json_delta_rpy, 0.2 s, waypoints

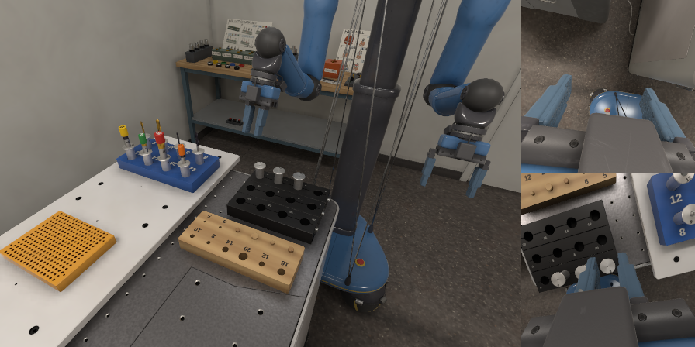R 454 -267 1088, 38 -4 -92, -10 -100 0, 27. L 377 240 1013, 37 0 -93, 1 -100 0, 94. Base. Camera 1068 40 1449, -73 -33 -60, -42 91 1

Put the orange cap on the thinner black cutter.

{"right": {"position": {"x": -24.0, "y": 33.9, "z": -3.9}, "rotation": {"roll": 0.0, "pitch": 0.0, "yaw": 3.4}}, "left": {"position": {"x": -0.2, "y": 0.1, "z": 0.1}}, "base": {"forward": -0.1, "left": -0.1, "turn_left": 0.0}}
